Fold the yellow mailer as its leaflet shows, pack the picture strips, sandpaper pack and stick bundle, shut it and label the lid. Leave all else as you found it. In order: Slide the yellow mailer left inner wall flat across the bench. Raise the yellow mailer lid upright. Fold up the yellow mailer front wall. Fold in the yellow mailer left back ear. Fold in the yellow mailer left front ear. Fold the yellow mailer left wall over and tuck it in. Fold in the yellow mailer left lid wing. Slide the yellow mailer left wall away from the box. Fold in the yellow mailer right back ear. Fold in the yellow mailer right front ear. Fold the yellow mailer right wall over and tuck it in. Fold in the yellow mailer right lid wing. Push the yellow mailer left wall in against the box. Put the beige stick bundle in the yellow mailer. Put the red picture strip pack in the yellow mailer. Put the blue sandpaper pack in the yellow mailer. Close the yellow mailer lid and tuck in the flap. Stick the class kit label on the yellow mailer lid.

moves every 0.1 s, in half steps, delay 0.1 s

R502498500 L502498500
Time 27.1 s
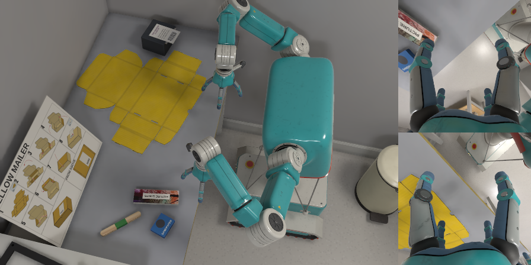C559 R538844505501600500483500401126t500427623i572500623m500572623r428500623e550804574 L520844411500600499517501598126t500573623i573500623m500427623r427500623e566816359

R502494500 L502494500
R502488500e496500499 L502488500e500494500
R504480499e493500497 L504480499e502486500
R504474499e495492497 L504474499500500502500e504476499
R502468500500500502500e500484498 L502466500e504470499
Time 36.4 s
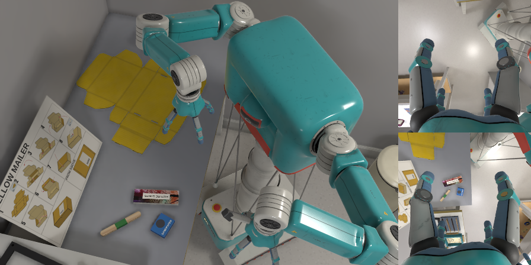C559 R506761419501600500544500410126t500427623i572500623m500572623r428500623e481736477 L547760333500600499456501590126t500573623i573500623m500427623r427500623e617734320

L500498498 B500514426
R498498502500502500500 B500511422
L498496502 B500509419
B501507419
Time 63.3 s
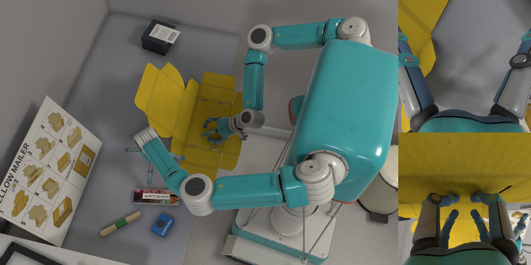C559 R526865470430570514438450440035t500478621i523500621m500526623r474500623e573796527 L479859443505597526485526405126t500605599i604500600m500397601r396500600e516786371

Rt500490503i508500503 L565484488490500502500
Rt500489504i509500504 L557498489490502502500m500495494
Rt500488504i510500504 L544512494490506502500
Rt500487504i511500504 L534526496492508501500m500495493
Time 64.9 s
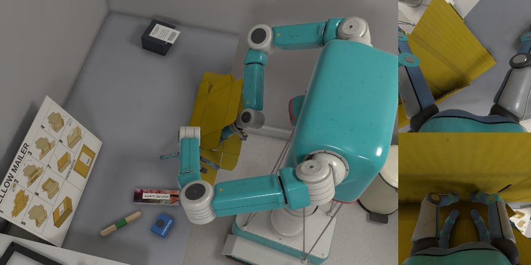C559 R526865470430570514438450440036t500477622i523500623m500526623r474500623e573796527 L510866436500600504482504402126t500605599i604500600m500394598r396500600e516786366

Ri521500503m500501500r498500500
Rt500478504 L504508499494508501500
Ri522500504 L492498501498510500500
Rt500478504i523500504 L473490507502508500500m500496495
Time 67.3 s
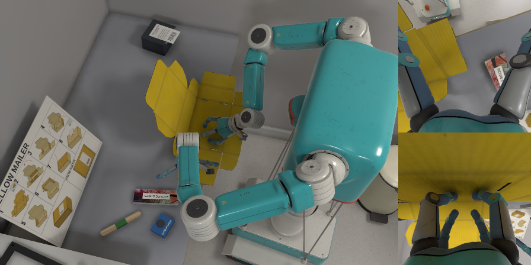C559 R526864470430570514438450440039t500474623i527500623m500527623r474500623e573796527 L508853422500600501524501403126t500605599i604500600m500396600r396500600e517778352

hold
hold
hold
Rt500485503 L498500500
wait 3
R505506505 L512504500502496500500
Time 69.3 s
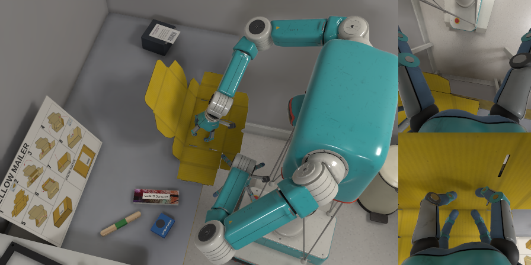C559 R519863471475597506419483443041t500472624i533500625m500527623r474500623e569787525 L557868423505597523555517418126t500605599i604500600m500396600r396500600e528802344

R484500501492500471500i497500499 L569508530504500499500
R490510500497500482500 L548518519504500499500
R498518500499500492500 L531532513506500499500
R500520500t500501500 L514550512506500499500e520524500
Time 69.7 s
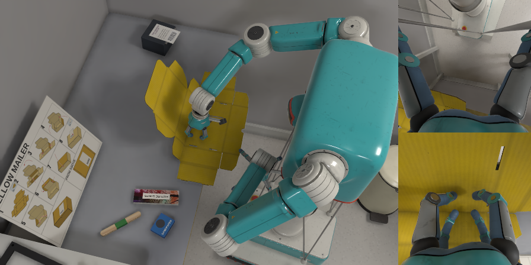C559 R515865471496600501417497444041t500473623i527500623m500527623r474500623e567789518 L573871430506596527555519419126t500605599i604500600m500396600r396500600e535815352

R500518500 L506562509506500499500e520520496
R500516500 L499554506506500499500
R502520500 L493536507
R502522500 L481516516
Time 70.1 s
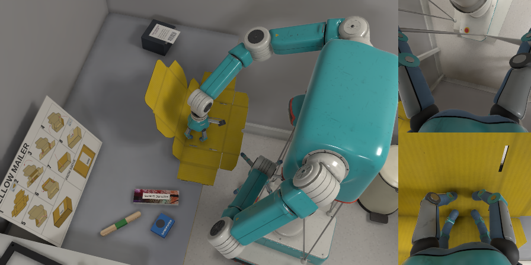C559 R515867471497600501417498444040t500473623i527500623m500527623r474500623e568790516 L575882432506595530556522420126t500605599i604500600m500396600r396500600e538818352

L471500520
L472484515
L481470510
L483452505498500500500
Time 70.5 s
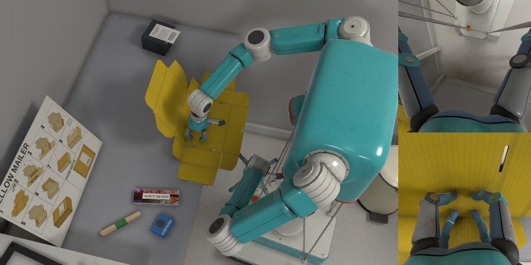C559 R515867471498600501417499444040t500473623i527500622m500527623r474500623e567790516 L570883435506595531555522420126t500605599i604500600m500397601r396500600e536817354

Ri499500501 L476434504492500501500
L467430506486500503500m500494493e459458530
Ri499500502 L459434508483500505500m500493491e457454541
L449444510481498506500m500492490
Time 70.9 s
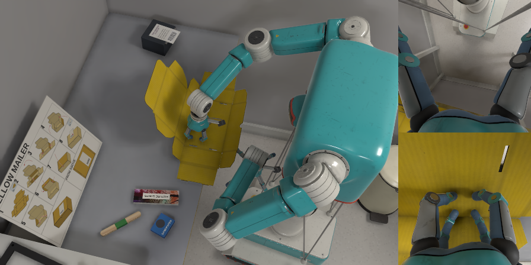C559 R515867471498600501417499444040t500473623i527500622m500527623r474500623e567790516 L566872435506597525555517418126t500605599i604500600m500399604r396500600e530811357

Rt500501501 L439454511479498506500m500490488
L433470513481498506500m500489485
R502520502 L433486513483498505500m500487483
L439500511485498505500m500487482
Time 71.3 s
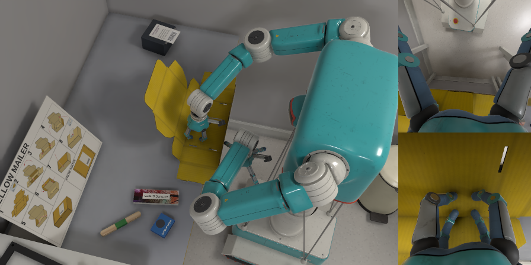C559 R515867471497600501417498444040t500473623i526500623m500527623r474500623e567791516 L555864437503600509554506416126t500605599i604500600m500401606r396500600e523802366

Ri501500502 L449510510487496505500m500490485
L461512507488496502500
L472512503488498502500
L478512502
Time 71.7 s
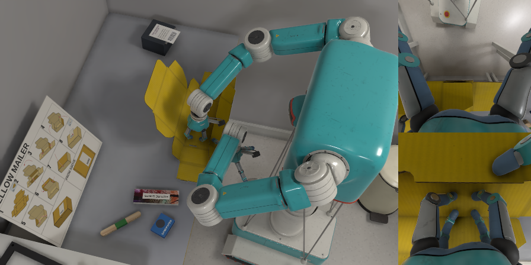C559 R515867471497600501417498444040t500474623i525500623m500527623r474500623e567791516 L546865438500600499553499415126t500605599i604500600m500395599r396500600e521800370

Ri503500502
Ri504500502 L494502499497494496500
Rt500499501 L506492497499494496500
Ri505500502 L525484493501494496500
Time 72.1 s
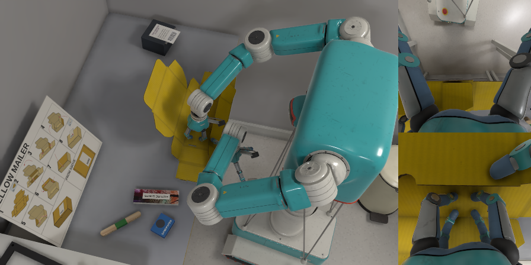C559 R515867471497600501417498444039t500475623i524500623m500527623r474500623e567791516 L545865438498600500553501415126t500605599i604500600m500395599r396500600e521800370

L545482490505496495500
Rt500498501i506500502 L559490487507496495500
L559502487507498497500
Ri507500502 L547508491506500497500
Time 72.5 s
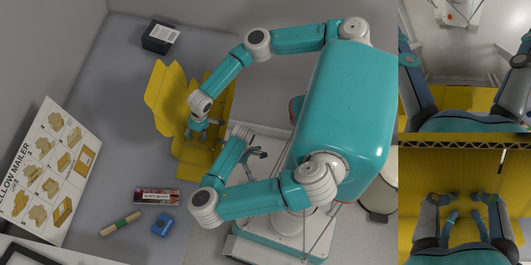C559 R515867471497600501417498444039t500474623i524500623m500527623r474500623e567791516 L556863436501600505554504416126t500605599i604500600m500395599r396500600e523803368

L533508494504500497500m500494491
Rt500497502i508500502 L518504497m500498497
Lm500499499
Ri509500503
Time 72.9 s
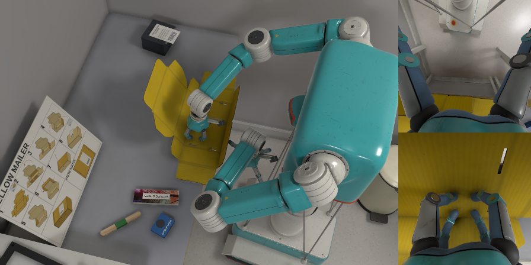C559 R515867471497600501417498444039t500474623i524500622m500527623r474500623e567791516 L562864435502600508554506416126t500605599i604500600m500395599r396500600e525806368

Lm500499499
Rt500496502i509500503
Ri510500503 L500496500t500498503i496500504m500504504r504500504
L501486496502500500500t500488510i488500511m500513511r512500511
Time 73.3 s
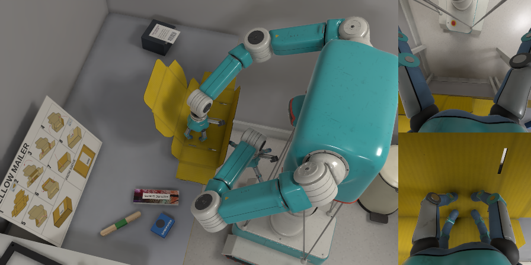C559 R515867471497600501417498444039t500475623i525500622m500527623r474500623e567791516 L562864435502600508554505416126t500605599i604500600m500396601r396500600e525806368

Ri511500503 L503474493504502497500i489500509m500511509r511500509e492484491
Rt500495502 L498466490504504497500t500489509i495500504m500505504r505500504e487476486
L492462489506504497500t500491506i500500498m500499498r500500498
Rt500495503i512500503 L477466488506504497500t500493505m500497496
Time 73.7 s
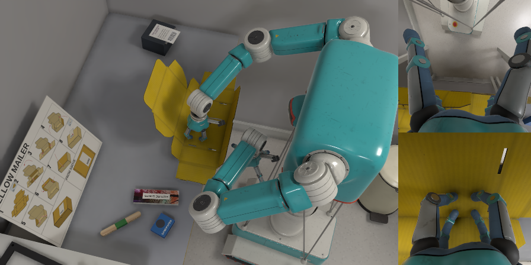C559 R515867471497600501417498444039t500475623i525500622m500527623r474500623e567791516 L562858433504599511553507415126t500591612i591500613m500410614r409500613e522801364

L463474489504504497500t500494504i499500499m500485486r501500499
R502512502t500494503i513500503 L456484492502504498500t500489508i492500505r508500505
R502504502i512500503 L452492495502504498500t500489508i489500508r511500508
R502496502e500492508 L452496493t500489507i490500507r510500507
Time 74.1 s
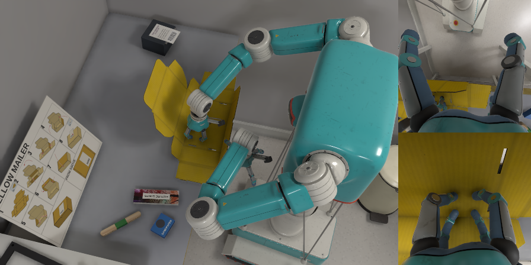C559 R515867471498600501417498444039t500474624i528500623m500527623r474500623e567790516 L554854431505599513551508414126t500581618i588500614m500399603r412500614e521796359

R504488501t500491501i512500502m500503500r497500500 L454496492t500489504i487500508r513500508
R513484504500500500500t500484499i518500500m500511500r488500500 L454496492500502500500t500492501i486500505r514500505
R518480511t500483498i515500498m500519500r480500500 L453496490498502500500t500497501i488500505m500505506r512500505
R521480514500500498500t500480498i516500498m500525500r475500500 L453494490t500507497i497500501m500501500r503500501
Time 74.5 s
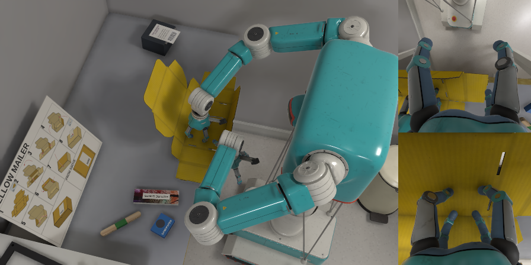C559 R517865472498600501417498444058t500461625i543500625m500533623r468500623e567789518 L544854430506599513549508413126t500569623i572500623m500398602r428500623e520792354

R525478516t500479499i518500498m500528500r472500500 L453494490496500501500t500500499i497500500m500509507r502500500
R527478515499500496500t500482500i518500499m500524500r476500500 L455494490496500501500t500497500i498500500m500506504r502500500
R528478517m500516499r484500499 L457494490496500503500i498500500m500504502r502500500
R528478517502502498500t500493499 L457494490494500503500
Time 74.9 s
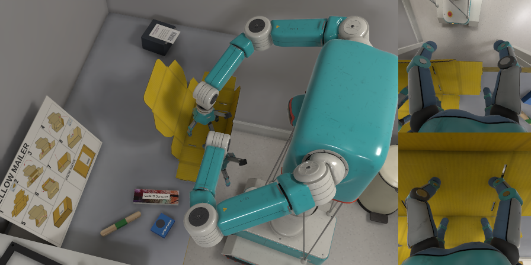C559 R523860476500600500417500444116t500435624i566500623m500565624r435500624e569786527 L532853427505599510549506413126t500569623i568500623m500409613r432500623e520787350

R527478515502502498500 L457494488493498503500m500498497
R527478515500500498500 L455498490493498503500i490500502m500492492r510500502
R527478515500500498500 L456504492493498503500t500489504i469500503m500507505r531500503
R527478515500500498500 L458510496493498503500t500501500i502500499m500492493r498500499
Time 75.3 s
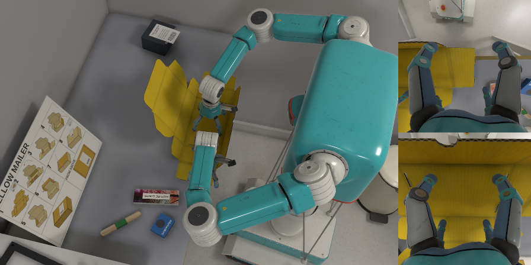C559 R528856480501600501417501445122t500432623i567500623m500568623r432500623e571783534 L522853425503600504550502413126t500566624i558500625m500409613r442500625e519785351

R529476513500500498500 L461514497491498504500t500502499m500498497
R529476513 L465520498491496504500i517500497m500497496
R529476513 L467524500491496504500t500502499m500504501
R529476513e509480525 L472526501491496504500m500508505
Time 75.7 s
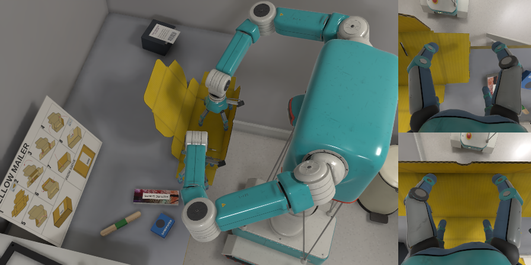C559 R534851483502600500417502445122t500432623i567500623m500568623r432500623e573781540 L513858424501600497552497415126t500567623i567500624m500409612r433500623e518786355

R527476513 L476528504491498506500m500510507r499500500
R529480513 L486528503493498503500m500513508e498508523
R531484513 L496526501m500514508
R531492514498500502500 L500522498m500513505
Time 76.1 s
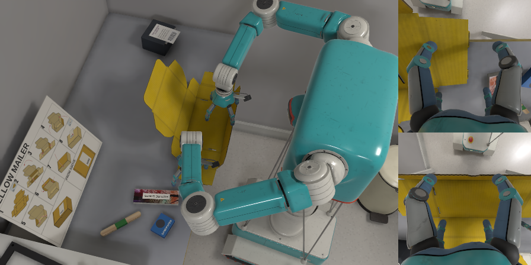C559 R539847485502600500417502445122t500432623i567500623m500568623r432500623e575778544 L510864425499600492553494416126t500568623i568500623m500420619r432500623e518788359

R531504513 L502520498500500502500t500492502i486500503m500511504r514500503
R522520508500500502500 L502518500t500478503i468500503m500527506r532500503
R511536504 L502518500t500502499i501500499m500502500r498500499
R502556502 L497520496t500509498i504500499
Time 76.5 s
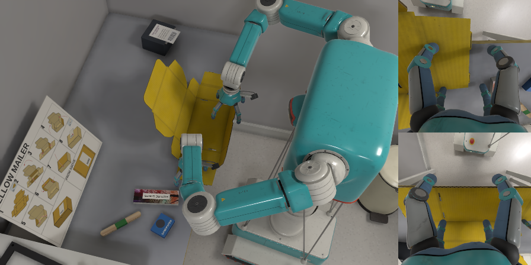C559 R545850488500600500416500445122t500432623i567500623m500568623r432500623e578778549 L510867426499600494553495415107t500555626i563500624m500434625r450500626e518789360

R498568500 Li507500499r482500497
R498558500 Li506500499m500497499
R498540500 Li505500499
R490522502
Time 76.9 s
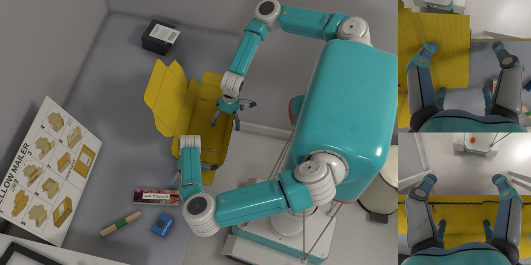C559 R545863488500600500417500445122t500432623i567500623m500568623r432500623e579786547 L509867425499600495553496415123t500568623i566500623m500432623r433500624e518790359

R480510504
R476506504 Li506500500
R479510506
R487514505t500501501 Li506500499
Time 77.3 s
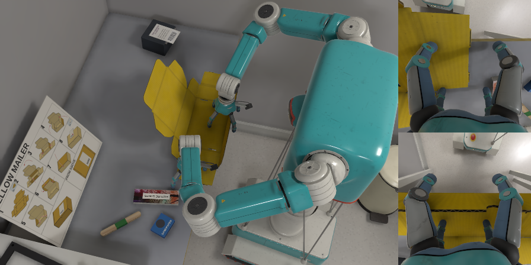C559 R541866489500600500417500445123t500432623i568500623m500568623r432500623e578788545 L509867425500600495553496415124t500568623i568500624m500431623r432500623e518790359

R494518501
R498518500 L508516499
R500520500 Li503500499
R500520502
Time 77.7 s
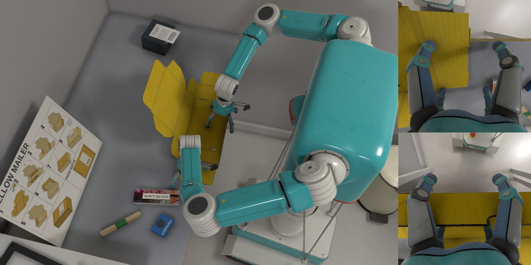C559 R540868489498600500416499445121t500432623i568500623m500567623r432500623e579789544 L509867425499600495554496416124t500568623i570500623m500431623r432500623e518790359

R500520502 Li502500500m500501501
Rr501500501
hold
Rm500502500 L506514499
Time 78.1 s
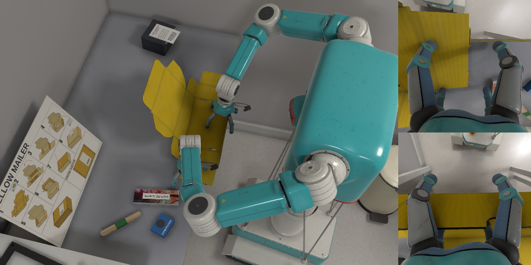C559 R540868489496600500416497445121t500432624i568500623m500567623r431500623e579790545 L509867425499600495554496416124t500568623i569500623m500431623r432500623e518790359

L506504499
Rr502500501 L506492499i502500499m500502500
Rm500503500 L504480499
Rt500500499 L496472501i498500500
Rr502500502 L484478503499500494500m500499500
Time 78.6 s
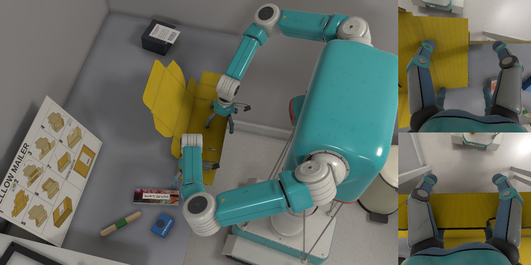C559 R540868489496600500416497445121t500432623i568500623m500567623r431500623e579790545 L510865425498600493553495416122t500568623i571500623m500433623r432500623e518788359

L471490508502498487500i498500501m500499500
Rr503500502 L448494514504498479500
L434494516505498473500
L442496517504498477500i499500500
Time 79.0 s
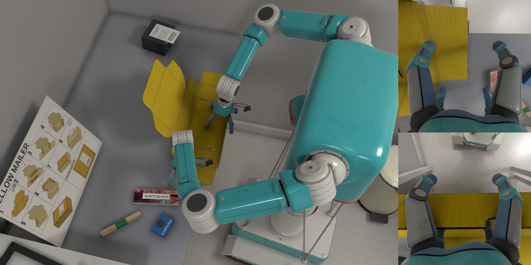C559 R540868488496600501416498445123t500432623i568500623m500569623r431500623e579790544 L504863426507600494554491416123t500568623i569500623m500432623r432500623e517788362

L463500519501498486500
Rt500500501r504500501 L485504527499500492500
L502506532495500497500
Rt500500501m500500501 L519506523496500501500
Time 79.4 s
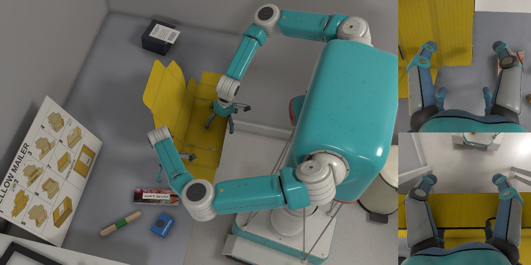C559 R540868488496600501416498445123t500432623i568500623m500569623r431500623e579790544 L496863430520598495553485417123t500568623i568500623m500432623r432500623e517789371

L530504509496500503500
L546502495499500504500
L558502493501502506500e500498465
Rr505500502 L561508499504504511500e500500469
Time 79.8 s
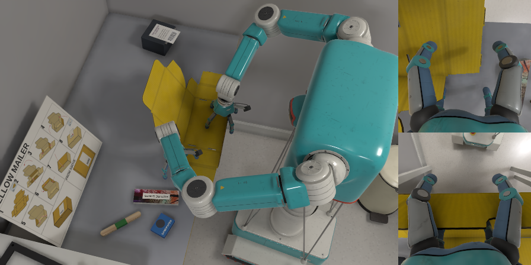C559 R540868489496600500416497445123t500432624i568500623m500569623r431500623e579790545 L503863433518598493553484417123t500568623i568500623m500432623r432500623e517790371

Rm500499500 L559510509507506517500
L549510523510508519500
L537510536509510517500
L524506554506510511500
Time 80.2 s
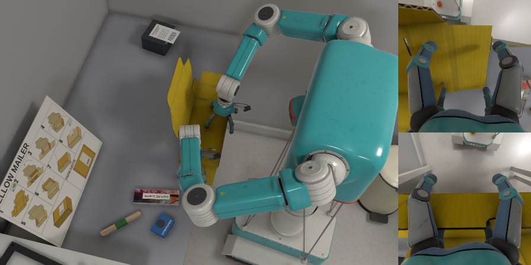C559 R540868488496600501416497445123t500432624i568500623m500569623r431500623e579790545 L515865435507600498551494414123t500568623i568500623m500432623r432500623e518791366

Rt500500499 L515504566503510507500
Rm500498500r506500501 L505500568501508504500
Rr506500502 L497500562500506500500
L491498550
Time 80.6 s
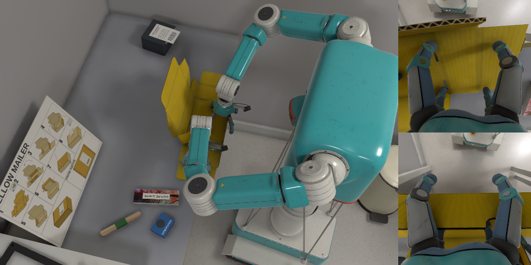C559 R540868489497600501416498445123t500432623i568500623m500569622r431500623e579790544 L519866449500600500545500411122t500568623i568500623m500434624r432500623e519793380

Rm500498501r507500502 L489498539m500498499
L490500520
Rt500501501m500497502 L495500507m500497499
Rr507500503
